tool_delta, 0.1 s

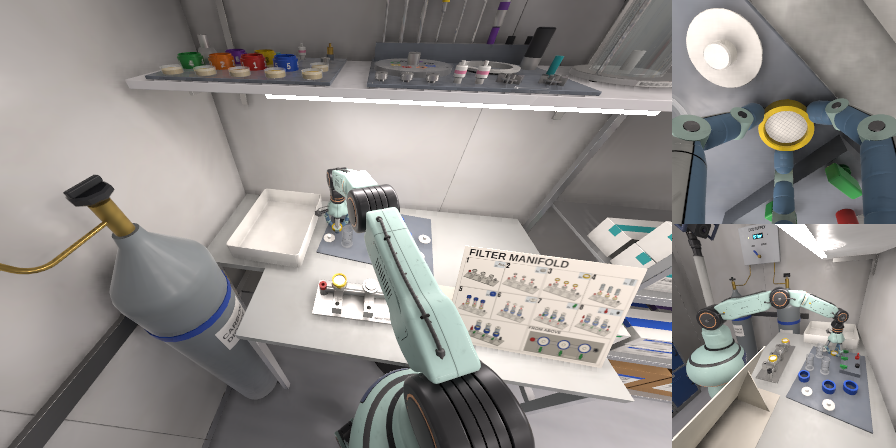R 6 701 717, 0 100 1, 0 -1 100, 42, tips 0 -27 146, 26 15 146, -26 15 147. Base. Camera 724, 0 69 72, 100 0 0

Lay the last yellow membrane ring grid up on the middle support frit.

R500500500500500500484t500512495i483490493m517491493 B500500500
